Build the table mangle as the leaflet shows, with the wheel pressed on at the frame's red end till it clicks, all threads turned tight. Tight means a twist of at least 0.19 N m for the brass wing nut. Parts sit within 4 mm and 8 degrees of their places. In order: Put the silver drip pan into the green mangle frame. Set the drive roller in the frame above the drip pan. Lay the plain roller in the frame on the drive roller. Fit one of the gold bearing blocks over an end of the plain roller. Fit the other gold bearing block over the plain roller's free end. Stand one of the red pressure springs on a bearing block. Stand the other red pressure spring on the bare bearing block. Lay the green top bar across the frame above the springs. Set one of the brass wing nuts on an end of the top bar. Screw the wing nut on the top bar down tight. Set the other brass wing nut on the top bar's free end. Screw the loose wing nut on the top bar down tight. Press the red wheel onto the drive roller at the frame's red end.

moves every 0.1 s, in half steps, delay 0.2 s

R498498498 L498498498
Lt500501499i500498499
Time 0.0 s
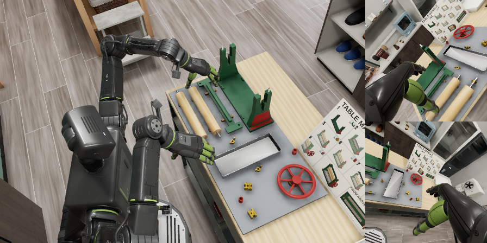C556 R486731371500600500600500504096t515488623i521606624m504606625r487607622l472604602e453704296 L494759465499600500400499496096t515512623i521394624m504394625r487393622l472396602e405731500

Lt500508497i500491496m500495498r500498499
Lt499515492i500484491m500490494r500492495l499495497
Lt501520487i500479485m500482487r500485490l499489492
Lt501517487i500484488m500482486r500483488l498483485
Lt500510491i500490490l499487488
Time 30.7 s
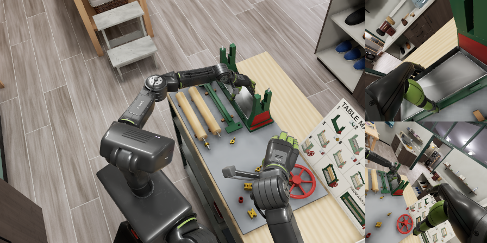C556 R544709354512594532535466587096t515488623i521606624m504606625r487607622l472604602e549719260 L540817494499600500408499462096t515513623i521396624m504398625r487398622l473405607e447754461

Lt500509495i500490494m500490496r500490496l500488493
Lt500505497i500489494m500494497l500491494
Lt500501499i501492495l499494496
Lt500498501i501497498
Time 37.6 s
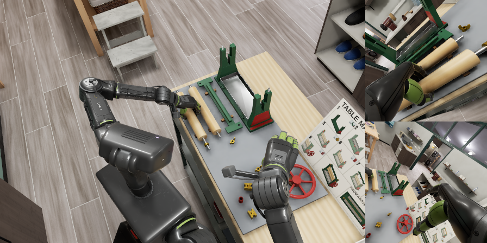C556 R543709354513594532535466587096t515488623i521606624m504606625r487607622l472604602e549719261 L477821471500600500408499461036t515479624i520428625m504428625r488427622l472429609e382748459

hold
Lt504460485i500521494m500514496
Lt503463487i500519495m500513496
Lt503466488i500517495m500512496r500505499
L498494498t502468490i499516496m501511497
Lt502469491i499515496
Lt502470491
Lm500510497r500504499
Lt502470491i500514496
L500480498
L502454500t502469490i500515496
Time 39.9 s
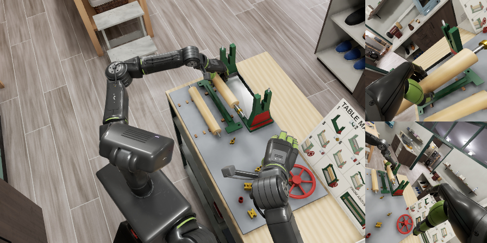C556 R543709354513594532535466587096t515488623i521606624m504606625r487607622l472604602e549719261 L515775485500600499408499461036t517480624i521428625m504429626r488428621l473431609e417735467

L574424524502502498500
L577434525
L566466524500502500500
L548510516500504500500
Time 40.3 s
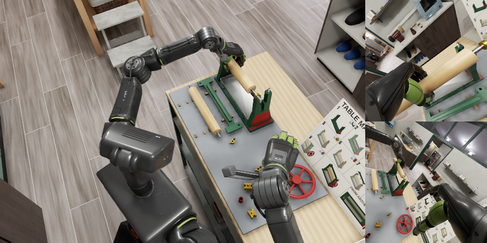C556 R544709354513594532535466587096t515488623i521606624m504606625r487607622l472604602e549719261 L535759492500600499407500462036t516480624i520428625m504429626r488428621l473431609e439728463

L527528510
L508514505
hold
L494494499t498466489m501511497
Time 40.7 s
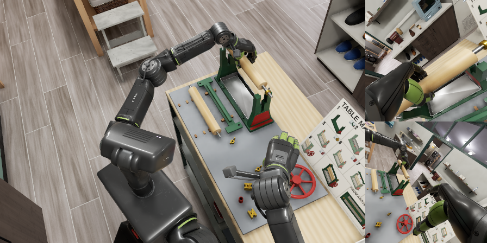C556 R544709354512594532535466587096t515488623i521606624m504606625r487607622l472604602e549719260 L541763495500600499407499463036t516480624i520428625m504429626r488428621l473431609e448730460

hold
hold
hold
Lt498468490i500517496
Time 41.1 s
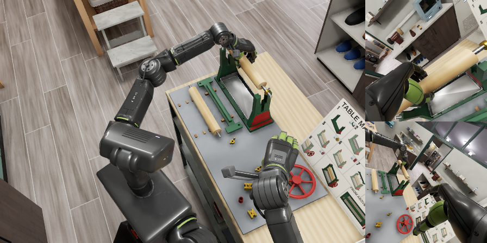C556 R543709354513594532535466587096t515488623i521606624m504606625r487607622l472604602e549719260 L540763495500600500407500463037t516480624i520428625m504428626r488428621l473431609e448730461

hold
L496494496
Lt498468490i500515496m500510497
Lt498469490r500503499l500501500
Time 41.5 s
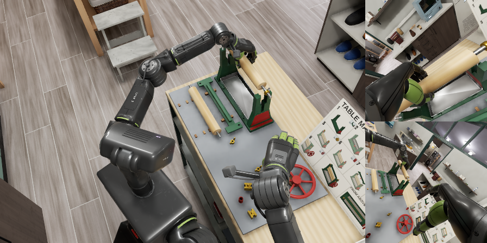C556 R544709354512594532535466587096t515488623i521606624m504606625r487607622l472604602e549719260 L540764494500600500407500463037t515481624i521429625m504429626r488428621l473431609e448730461

hold
Lt498470491i500514496m501509497
hold
L498502498
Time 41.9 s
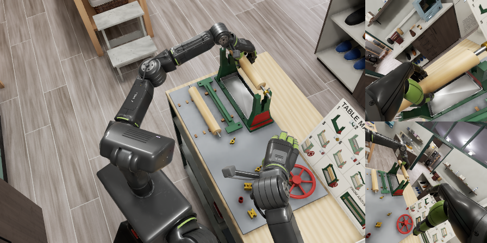C556 R544709354512594532535466587096t515488623i521606624m504606625r487607622l472604602e549719260 L540764494500600500407500463037t515480624i521429625m504428626r487428621l473430609e447730461

L498512500t499468490i500515496m500510497
L498524500500498500500
L498534498e494514503
L496548498e492518505
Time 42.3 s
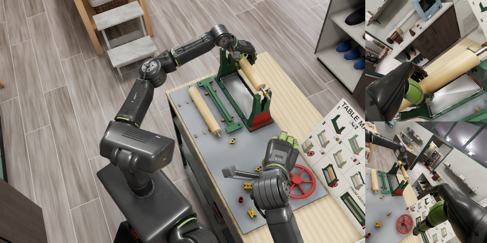C556 R544709354512594532535466587096t515488623i521606624m504606625r487607622l472604602e549719260 L540768495500600499407500463037t515480624i522429625m504428626r487427621l473430609e447732461

L496554500e496526504
L498554498e496528502
L498552496e498526502
L498548498e504526502
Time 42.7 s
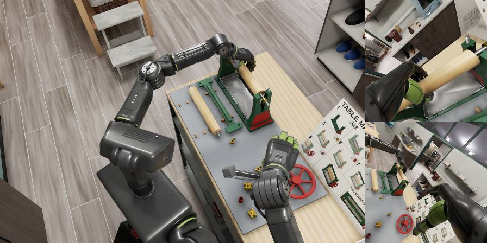C556 R544709354512594532535466587096t515488623i521606624m504606625r487607622l472604602e549719260 L540780495500600499407500463037t515480624i522429625m504429626r487427621l473430609e445737462

L498546498e502526500
L498548498e504526500
L498548498e502522498
L498534500
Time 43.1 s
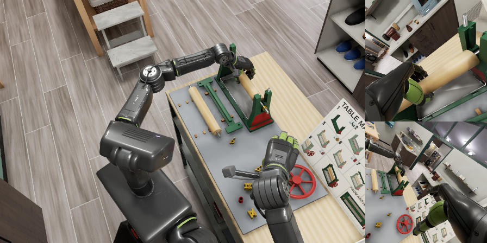C556 R544710354512594532535466587096t515488623i521606624m504606625r487607622l472604602e549719260 L540793495500600499407500463037t515480624i522429625m504429626r487428621l473430609e445743463

L498514498
L498502498
Lt500468490i499515496m501510497r500503500
hold
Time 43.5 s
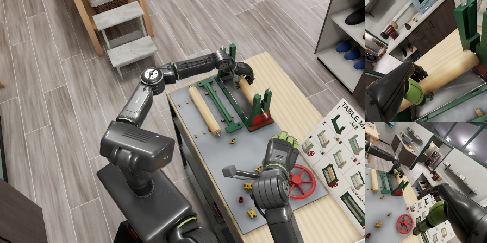C556 R544709354512594532535466587096t515488623i521606624m504606625r487607622l472604602e549719260 L540799495500600499407500462037t515480624i522429625m504429626r487428621l473430609e445745463

hold
L498498498t500475494i500512498m500508498
Lt500491498i500504499m500503499r500501500l500501500
Lt500501500i500499500m500499500r500499500l500499500
Lt500503500i500497500m500497500r500496500l500496500
Lt500504500i500495500m500495500r500494500l500494500
Lt500509500i500488500m500489500r500490500l500486500
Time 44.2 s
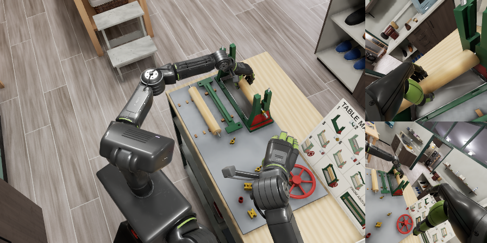C556 R544709354513594532535466587096t515488623i521606624m504606625r487607622l472604602e549719260 L540799495500600500407500463040t515483624i521427625m504427626r487427622l473430609e445746463

Lt500507500i500492500m500492499r500493500
Lt500503500i500496500
hold
Lt500499500
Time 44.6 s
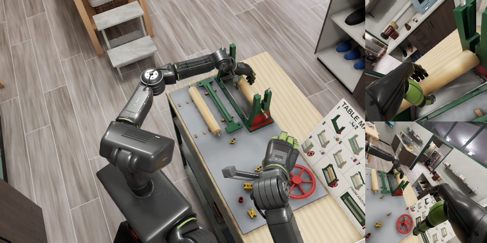C556 R544709354512594532535466587096t515488623i521606624m504606625r487607622l472604602e549719260 L540799495500600499407500463058t515490625i521417625m504418625r487417622l473416610e445746463

Lt500499500
hold
hold
L498472498
L492448497
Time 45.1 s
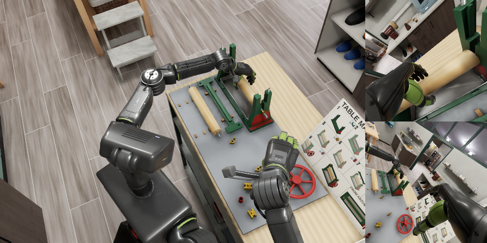C556 R544709354512594532535466587096t515488623i521606624m504606625r487607622l472604602e549719260 L540799495500600499407500463056t515489624i521417625m504417625r487417622l473415609e445746463

L469436491
L443442487500498500500
L424468481e421480519
L414500475500498500500
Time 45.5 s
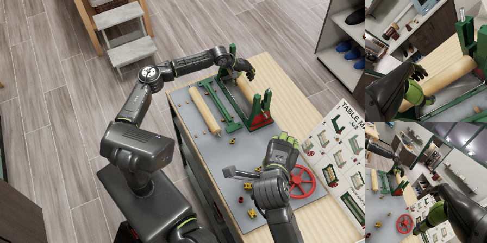C556 R544709354512594532535466587096t515488623i521606624m504606625r487607622l472604602e549719260 L534787493500600500407500462056t515489624i521417625m504417625r487417622l473415609e437740465

L413526471500498500500
L421544471
L423552471
L423550469
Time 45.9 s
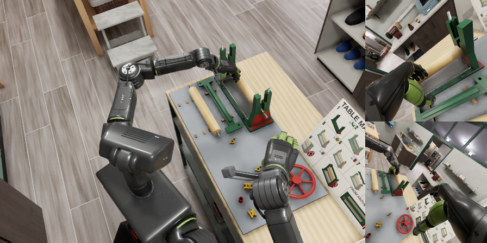C556 R543709354513594532535466587096t515488623i521606624m504606625r487607622l472604602e549719260 L516791487501600500408501461056t515489624i521417625m504417625r487417622l473415609e417742468

L423548469
L425546470
L435540474
L450532478
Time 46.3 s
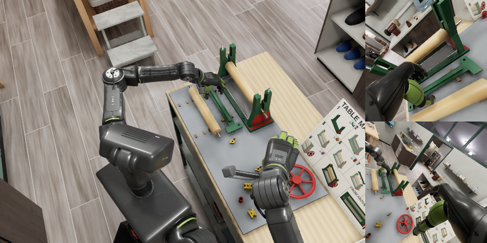C556 R543709354512594532535466587096t515488623i521606624m504606625r487607622l472604602e549719260 L501801481501600500408501461056t515489624i521417625m504417625r487417622l473415609e401745466

L473516488
hold
hold
L500498498
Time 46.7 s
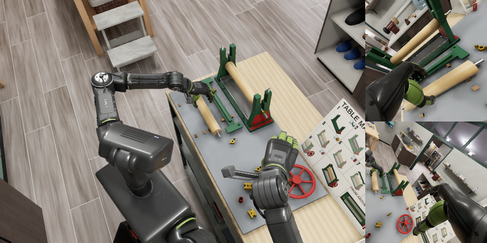C556 R543709354513594532535466587096t515488623i521606624m504606625r487607622l472604602e549719261 L492807478501600500408500461056t515489624i521417625m504417625r487417622l473415609e394747464

hold
hold
L500516498e504500502
L500536498e510502503
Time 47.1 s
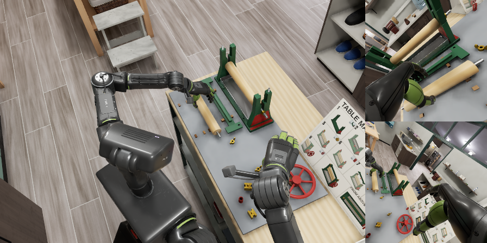C556 R543709354512594532535466587096t515488623i521606624m504606625r487607622l472604602e549719261 L493807478500600499408500461056t515489624i521417625m504417625r487417622l473415609e394747464

L500546498502500500500
L500546500
L500538500
L498530498
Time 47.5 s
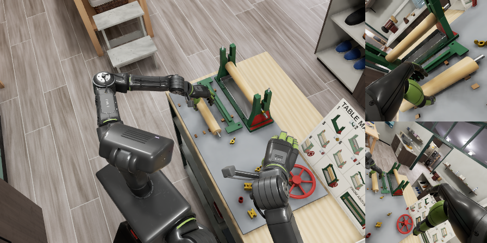C556 R544709354512594532535466587096t515488623i521606624m504606625r487607622l472604602e549719261 L493816478500600500408500461056t515489624i521417625m504417625r487417622l473415609e396748465

L498516498
hold
hold
hold
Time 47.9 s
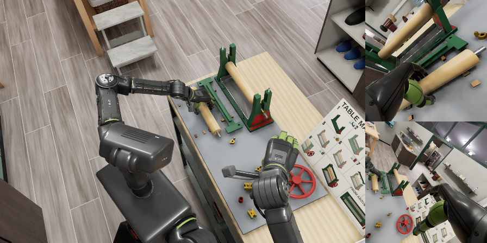C556 R543709354513594532535466587096t515488623i521606624m504606625r487607622l472604602e549719261 L493821478500600500408500461056t515489624i521417625m504417625r487417622l473415609e397750465

hold
hold
L502498498
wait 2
L498496500
hold
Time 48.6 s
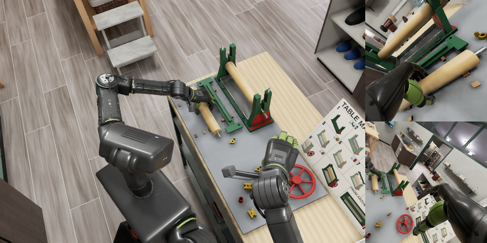C556 R543709354513594532535466587096t515488623i521606624m504606625r487607622l472604602e549719261 L493821478500600500408500461056t515489624i521417625m504417625r487417622l473415609e397750465

Lt500488500i500512500m500512500r500512500l500511500
hold
Lt500489500i500512500m500512500r500512500l500510500
Lt500501500i500501500m501500500r500501500
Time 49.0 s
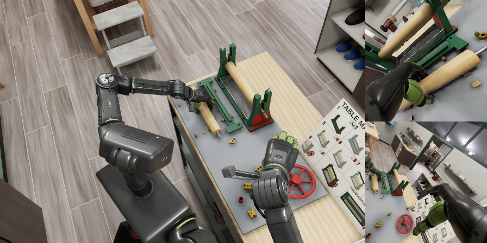C556 R543709354513594532535466587096t515488623i521606624m504606625r487607622l472604602e549719261 L493821478500600500408500461040t515482625i521427626m504427625r487427622l473425610e397750465

Lt501484496i500507498m500503498r500503499l500504500
Lt503467490i499515496m500507498r501505499
Lt504456483i499522493m500511496r501506498
Lt504458484l500502499
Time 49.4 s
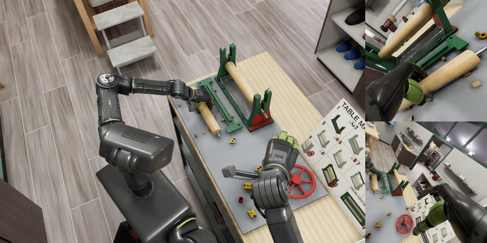C556 R543709354512594532535466587096t515488623i521606624m504606625r487607622l472604602e549719261 L493821478500600500408500461038t515481624i521428625m504427625r487427622l473429610e397750465

Lt504457483i499524493m501513496r500507498
Lt504458483r500506499
Ll500502500
L500496498500498500500t504459484i500523493
Lt504461485i500522493
Lt504462486i499521494m500512497
L500484498t503464487i499520494m500511497
L500460498t503465488i499519495r501505499
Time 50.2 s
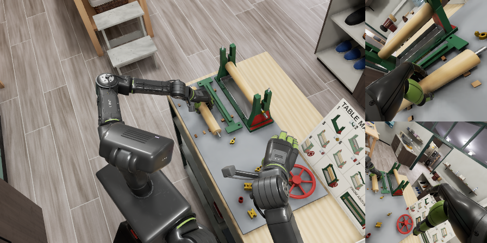C556 R543709354513594532535466587096t515488623i521606624m504606625r487607622l472604602e549719261 L493821478500600500408500461037t515480624i521428625m504428625r487427622l473429609e397750465

L512432503t502466489
L531414507m500510497
L545408512t501467489l500501500
L552412516
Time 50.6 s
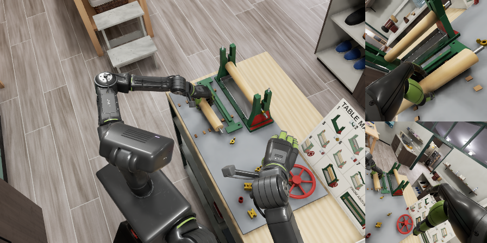C556 R543709354513594532535466587096t515488623i521606624m504606625r487607622l472604602e549719261 L498807480500600500408500461037t517480624i521428625m504428625r488428622l473430609e399747465

L554416515e551472508
L554414515t500468490e555470507
L550416516e559470505
L552414516e556468501
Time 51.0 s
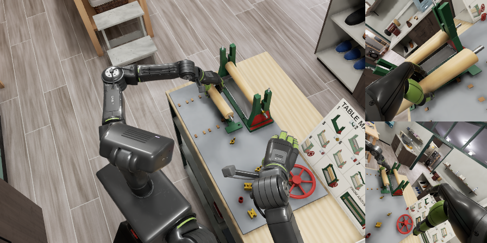C556 R544709355513594532535466587096t515488623i521606624m504606625r487607622l472604602e549719261 L508791484500600500408500461037t517480624i521428625m504428625r488428622l473431609e409741467

L552414516e562468499
L552414516e568472496
L552414518e570470492
L552418516e569464486
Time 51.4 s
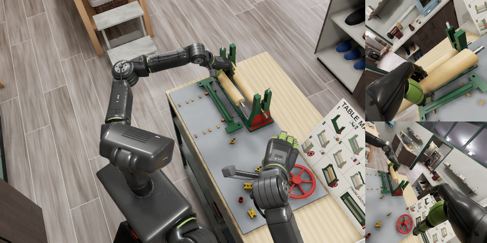C556 R543709354513594532535466587096t515488623i521606624m504606625r487607622l472604602e549719260 L520774488500600500408500461037t516480624i521428625m504428625r488428622l473431609e423735467

L554428515500502498500e573466482
L560448519t499467489l501501500e586476476
L558480519502502500500e580490475
L545514512502504500500e559506481
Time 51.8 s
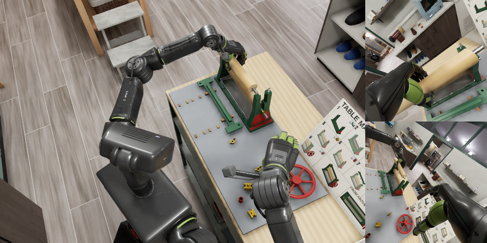C556 R543709354513594532535466587096t515488623i521606624m504606625r487607622l472604602e549719260 L533760492500600499408500461037t516480624i521428625m504428625r488428622l473431609e439728463

L527526508
L508514503
hold
hold
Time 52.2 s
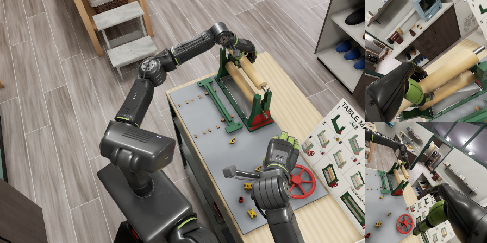C556 R544709354512594532535466587096t515488623i521606624m504606625r487607622l472604602e549719260 L540764495500600500407500463037t516480624i521428625m504428625r488428622l473430609e448730460

hold
hold
hold
L498502498500502500500
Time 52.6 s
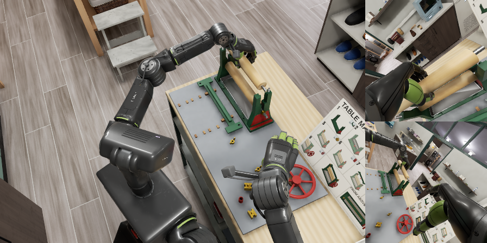C556 R543709354513594532535466587096t515488623i521606624m504606625r487607622l472604602e549719260 L540764495500600500407500463037t516480624i521428625m504428625r488428622l473431609e447730461

L496512498
L496524498
L496532498
L498542500
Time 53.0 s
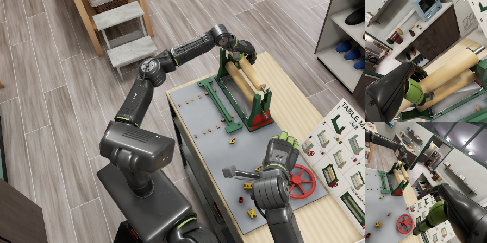C556 R544709354512594532535466587096t515488623i521606624m504606625r487607622l472604602e549719260 L540767495500600500407500464037t516480624i521428625m504428625r488428622l473431609e447732461

L498550500
L498552498
L498548498
L496534498
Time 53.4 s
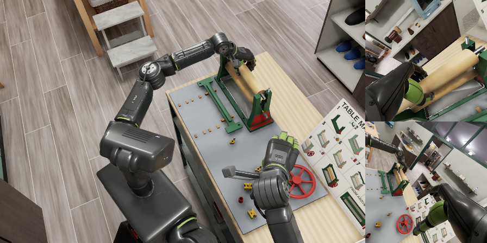C556 R544709354512594532535466587096t515488623i521606624m504606625r487607622l472604602e549719260 L540781495500600500407500464037t516480624i521428625m504428625r488428622l473431609e446737462

L496520496e500504500
L498512496t498467489
L498506498
L498502498
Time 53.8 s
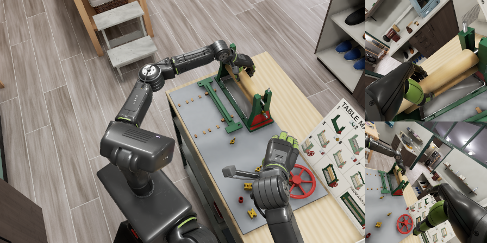C556 R544709354512594532535466587096t515488623i521606624m504606625r487607622l472604602e549719260 L540787495500600500407500464037t515480624i521428625m504428625r488428622l473430609e445740463

Ll499500500
hold
hold
hold
hold
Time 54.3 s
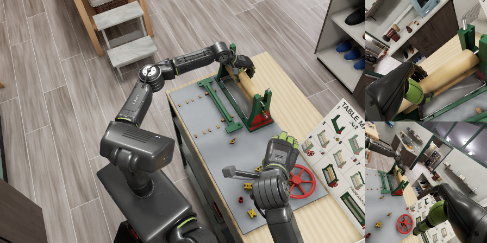C556 R544709354512594532535466587096t515488623i521606624m504606625r487607622l472604602e549719260 L540787495500600500407500464037t515480624i521428626m503428625r487428622l473430609e445740463

L496494498i500519495r500504499l501502500
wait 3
L498496498t499483496i500510498m501505498r500502500l500501500
Lt500501500i499500500m500501500r501500500l499500500
Lt500502500i500498500m500498500r500498500l500498500
Lt500503500i500496500m500496500r500496500l500495500
Lt500509500i500490500m500489500r500490500l500487500
Li500490500m500490500l500489500
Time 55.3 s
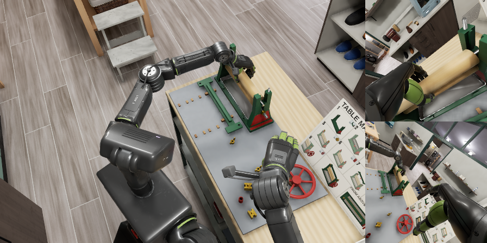C556 R543709354513594532535466587096t515488623i521606624m504606625r487607622l472604602e549719260 L540787495500600500407500464043t515483625i521425626m504426625r488425622l473428609e445740463

Lt500505500i500495500m500495500
Lt499500500l500496500
L496488498t500498500
L496466498
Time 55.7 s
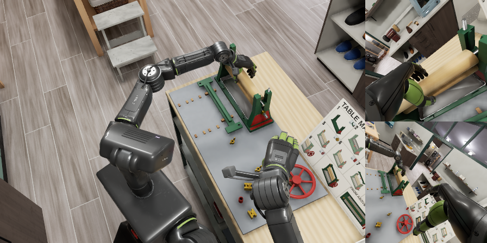C556 R544709354512594532535466587096t515488623i521606624m504606625r487607622l472604602e549719260 L540787495500600500407500464058t515490625i521417626m504417625r488417622l473417609e445740463

L496450498
L498446496
L498458496
L498480498
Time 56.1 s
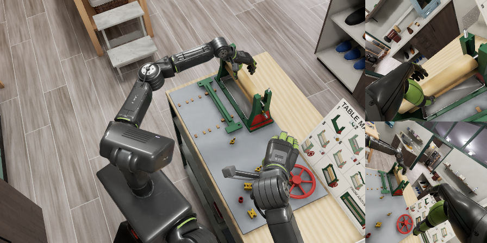C556 R543709354512594532535466587096t515488623i521606624m504606625r487607622l472604602e549719260 L540778495500600500407500464056t515489625i521417626m504417625r488417622l473415609e445737462

hold
hold
hold
hold
hold
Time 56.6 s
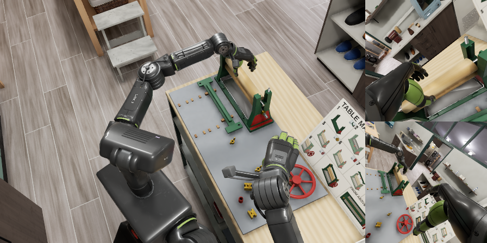C556 R544709354512594532535466587096t515488623i521606624m504606625r487607622l472604602e549719260 L540776495500600500407500464056t515489625i521417626m504417625r488417622l473415609e446736462

L498498500
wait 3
Li500499500m500501500
Lt500505501i499493501m500512496r500507498l500502500
Lt500514500i497485500m501530480r500527487l502518499
Lt500520499i495481498m502535461r501538468l505538485
Lt500517498i495485497m502523457r502533455l506543461
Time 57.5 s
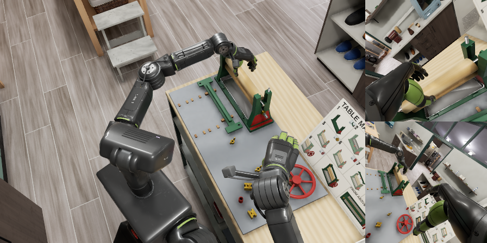C556 R544709354512594532535466587096t515488623i521606624m504606625r487607622l472604602e549719260 L540776495500600500407500464058t515492625i521412626m504426623r488422620l473417609e446736462

Lt500510498m501509472r501515460l504525457
Lm501501489l501507469
Lm500501496r501500492l500499489
Lm500500498l501500497
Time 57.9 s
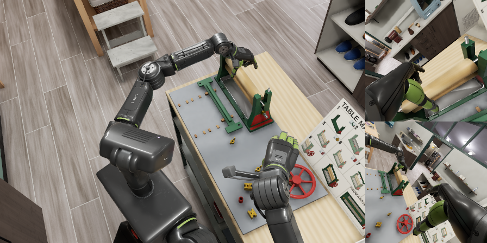C556 R544709354512594532535466587096t515488623i521606624m504606625r487607622l472604602e549719260 L540776495500600500407500464071t515512623i515395624m506456576r489460568l479462565e446736462

L496498498t500498500i500504501r500500499l500499497
L491494489500506500500t500489501i500518502
L484490475502516500500t500485501
L476484460504526500500t500486500i500513500
